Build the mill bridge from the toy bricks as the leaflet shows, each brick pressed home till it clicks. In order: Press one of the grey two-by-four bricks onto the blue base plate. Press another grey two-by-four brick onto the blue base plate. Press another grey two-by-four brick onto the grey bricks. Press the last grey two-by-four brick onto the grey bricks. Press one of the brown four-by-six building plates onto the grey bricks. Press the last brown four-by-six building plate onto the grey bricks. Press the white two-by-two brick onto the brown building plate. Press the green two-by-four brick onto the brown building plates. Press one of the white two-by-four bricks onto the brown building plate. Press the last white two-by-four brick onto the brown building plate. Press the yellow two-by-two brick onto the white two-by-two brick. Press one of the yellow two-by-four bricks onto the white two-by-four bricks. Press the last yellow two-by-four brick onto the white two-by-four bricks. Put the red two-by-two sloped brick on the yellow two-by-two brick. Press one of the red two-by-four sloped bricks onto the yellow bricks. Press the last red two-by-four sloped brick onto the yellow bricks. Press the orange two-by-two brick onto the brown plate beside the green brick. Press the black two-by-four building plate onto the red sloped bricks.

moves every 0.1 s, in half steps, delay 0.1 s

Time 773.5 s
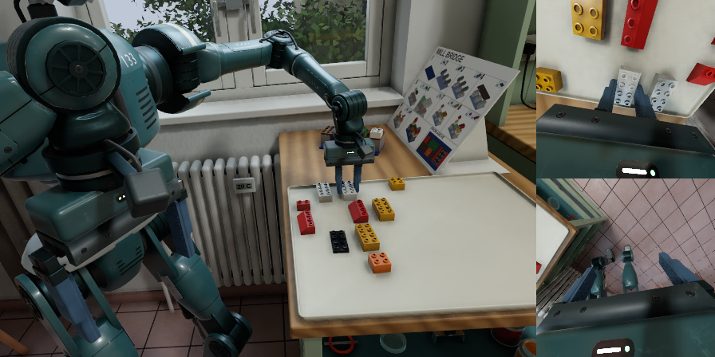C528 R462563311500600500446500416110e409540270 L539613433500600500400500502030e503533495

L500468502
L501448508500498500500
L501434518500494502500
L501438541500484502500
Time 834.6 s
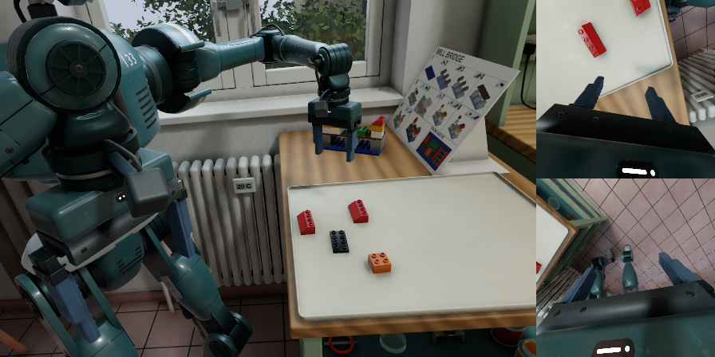C528 R462563311500600500446500416110e409540270 L529588430500600500429500570073e499530499

L439518415500576502500
L443528418498566500500
L449538425500554500500e552504431
L464548447500536500500
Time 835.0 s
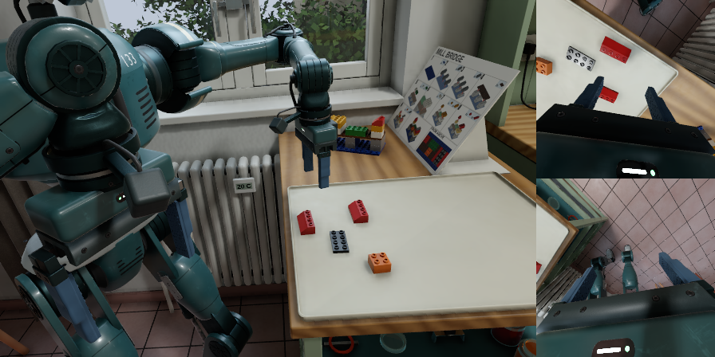C528 R462563311500600500446500416110e409541270 L514593409500600500483500599073e513531482

L481552470500516500500
L492540489498504502500
L498522498
L502510500
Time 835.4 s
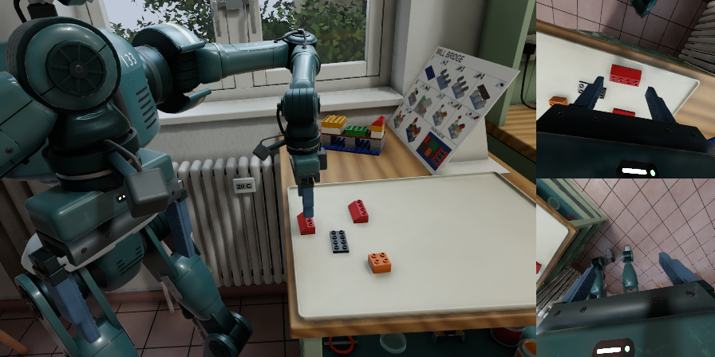C528 R462563311500600500446500416110e409541270 L510602403500600500495500600073e516533477

hold
hold
hold
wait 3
L500514502
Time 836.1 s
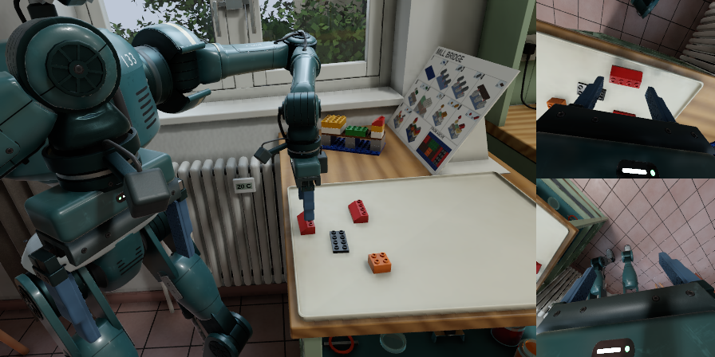C528 R462563311500600500446500416110e409541270 L511603403500600500495500600073e516534477

L500530502502498498500
L500538500
L500538500
L500528500
